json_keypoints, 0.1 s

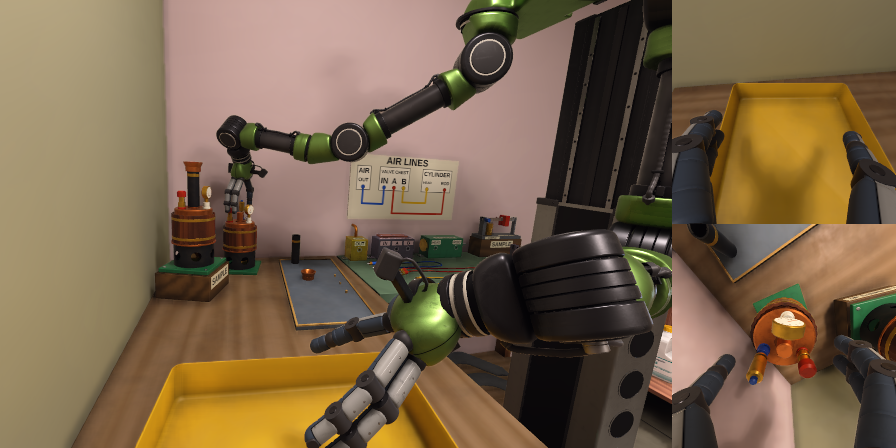R 668 -548 211, 4 -2 -100, 42 91 0, 108, tips 0 -63 145, 12 62 147, -12 62 146. L 565 267 150, 81 -12 -58, -16 -99 -3, 126, tips 0 75 145, 12 -74 147, -12 -74 147. Base. Camera 640 551 361, -25 -95 -18, -97 25 6
{"right": {"points": [663.2, -544.9, 331.3, 640.8, -605.6, 211.7, 695.1, -489.7, 211.1], "thumb": [0.0, -63.3, 145.3], "index": [11.5, 61.7, 146.8], "middle": [-11.5, 61.9, 146.5]}, "left": {"points": [467.5, 281.2, 218.6, 552.8, 195.2, 147.5, 576.5, 339.3, 151.6], "thumb": [0.0, 75.2, 145.4], "index": [11.5, -74.1, 146.5], "middle": [-11.5, -74.1, 146.5]}, "base": [0.0, 0.0, 0.000]}

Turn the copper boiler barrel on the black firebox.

{"right": {"points": [663.5, -544.5, 294.4, 638.8, -599.8, 174.8, 698.7, -496.4, 174.3], "thumb": [0.0, -57.8, 145.3], "index": [11.5, 57.8, 146.8], "middle": [-11.5, 56.9, 146.5]}, "left": {"points": [467.7, 281.2, 218.5, 553.0, 195.1, 147.5, 576.7, 339.2, 151.5]}}
